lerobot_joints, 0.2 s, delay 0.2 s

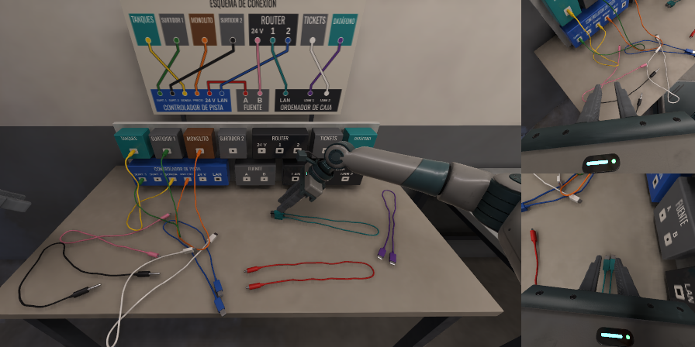R joints 81 37 -88 91 100 -56 -32, 675 -74 68, 10 56 -82, 99 -17 0, 30. L joints 124 97 -105 108 105 -77 -22, 500 550 245, 47 -33 -82, -57 -82 0, 30. Torso joints 648. Base. Head 0 36. Camera 140 1 589, 81 0 -59, 0 -100 0
{"right_j1.pos": 80.9, "right_j2.pos": 37.2, "right_j3.pos": -88.4, "right_j4.pos": 91.4, "right_j5.pos": 100.1, "right_j6.pos": -55.6, "right_j7.pos": -32.1, "right_grip.pos": 23, "left_j1.pos": 124.1, "left_j2.pos": 96.6, "left_j3.pos": -104.9, "left_j4.pos": 108.0, "left_j5.pos": 105.3, "left_j6.pos": -76.7, "left_j7.pos": -21.6, "left_grip.pos": 23, "t1.pos": 647.5, "forward.pos": 0.0, "left.pos": 0.0, "turn_left.pos": 0.0, "pan.pos": -0.1, "tilt.pos": 36.0}

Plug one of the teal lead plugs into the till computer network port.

{"right_j1.pos": 84.1, "right_j2.pos": 36.8, "right_j3.pos": -91.2, "right_j4.pos": 91.9, "right_j5.pos": 97.6, "right_j6.pos": -61.0, "right_j7.pos": -27.6, "right_grip.pos": 10, "left_j1.pos": 124.1, "left_j2.pos": 96.6, "left_j3.pos": -104.9, "left_j4.pos": 108.0, "left_j5.pos": 105.3, "left_j6.pos": -76.7, "left_j7.pos": -21.6, "left_grip.pos": 23, "t1.pos": 647.5, "forward.pos": 0.2, "left.pos": 0.0, "turn_left.pos": 0.0, "pan.pos": -0.2, "tilt.pos": 36.0}
